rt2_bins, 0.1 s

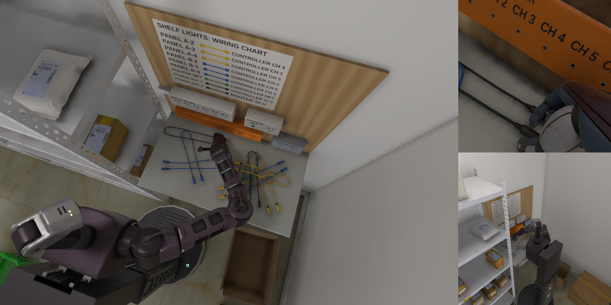R 562 -174 870, -2 26 -96, 100 10 0, 12, tips 13 22 105, 13 56 105, 5 36 63, -8 34 56, -18 33 50. Base. Camera 174 -373 1977, 31 10 -94, 31 -95 1

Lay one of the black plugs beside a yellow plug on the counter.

0 128 127 127 128 128 128 219 128 128 128 128 128 128 128 128 128 128 128 128 128 128 128 128 128 128
